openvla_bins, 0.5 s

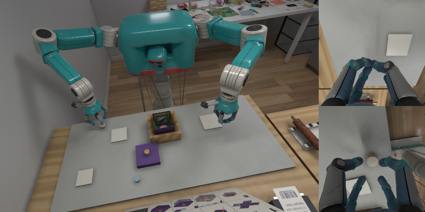R -305 71 887, 10 69 72, 78 -51 38, 45, tips 0 -32 123, 27 0 123, 0 27 123, -27 0 123. L 257 55 709, 9 69 72, -81 -37 46, 0, tips 0 5 123, 9 0 123, 0 -9 123, -46 0 123. Base. Camera 729, -9 -69 -72

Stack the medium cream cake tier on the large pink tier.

129 137 138 128 128 128 87 128 128 128 129 128 129 128 130 129 127 128 129 128 128 127 128 128 128 0 128 128 128 128 128 128 128 128 128 128 128 128 128 128 128
